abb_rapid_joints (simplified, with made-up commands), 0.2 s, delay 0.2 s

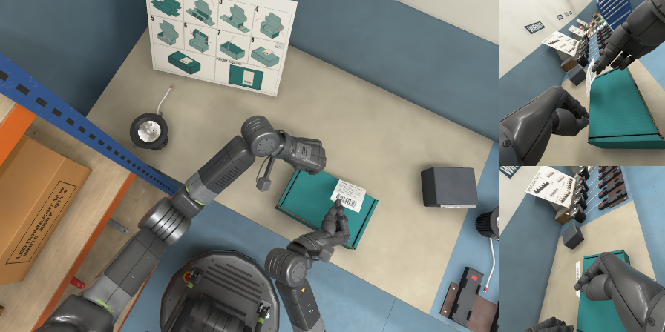R joints 19 9 -38 118 -39 -96 155, 501 -148 942, 95 14 -28, 2 -91 -42, 0, tips 7 49 121, 18 41 122, 7 44 74, -10 40 66, -22 39 60. L joints 51 0 -27 69 56 -78 -43, 562 -49 910, 6 -20 -98, -27 94 -20, 0, tips 15 -42 124, 21 -52 126, 4 -50 125, -12 -51 122, -28 -53 109. Torso joints 299. Base. Camera 322 25 1762, 21 9 -97, 42 -91 1
T_ROB_R: MoveAbsJ [19.0,9.3,-38.3,118.3,-38.5,-96.3,154.9], v10, fine, tool0;
T_ROB_R: g_MoveTo 0.0;
T_ROB_R: Set_thumb [7.5,49.1,121.2];
T_ROB_R: Set_index [18.5,40.6,121.8];
T_ROB_R: Set_middle [6.5,43.7,73.8];
T_ROB_R: Set_ring [-9.7,40.3,65.9];
T_ROB_R: Set_little [-21.5,39.3,59.5];
T_ROB_L: MoveAbsJ [51.1,0.2,-26.7,69.3,56.1,-77.8,-43.4], v10, fine, tool0;
T_ROB_L: g_MoveTo 0.0;
T_ROB_L: Set_thumb [14.7,-42.3,123.8];
T_ROB_L: Set_index [21.3,-51.9,126.1];
T_ROB_L: Set_middle [3.9,-49.8,125.2];
T_ROB_L: Set_ring [-12.1,-51.0,121.5];
T_ROB_L: Set_little [-28.0,-52.5,109.3];
Set_torso [299.2];
Set_base [0.0,0.0,0.0];

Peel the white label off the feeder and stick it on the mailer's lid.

T_ROB_R: MoveAbsJ [16.4,10.4,-37.8,119.5,-36.9,-93.7,156.5], v60, fine, tool0;
T_ROB_R: g_MoveTo 0.5;
T_ROB_R: Set_thumb [14.6,42.2,124.2];
T_ROB_R: Set_index [16.3,50.4,125.6];
T_ROB_R: Set_middle [6.6,43.8,73.5];
T_ROB_R: Set_ring [-9.8,40.6,65.2];
T_ROB_R: Set_little [-21.1,39.5,58.9];
T_ROB_L: MoveAbsJ [51.2,0.4,-27.2,69.4,56.3,-77.6,-43.1], v10, fine, tool0;
T_ROB_L: Set_thumb [15.6,-45.4,123.0];
T_ROB_L: Set_index [20.6,-49.2,125.4];
T_ROB_L: Set_middle [4.1,-49.9,124.7];
T_ROB_L: Set_ring [-12.1,-51.7,121.5];
Set_base [0.0,0.2,0.0];
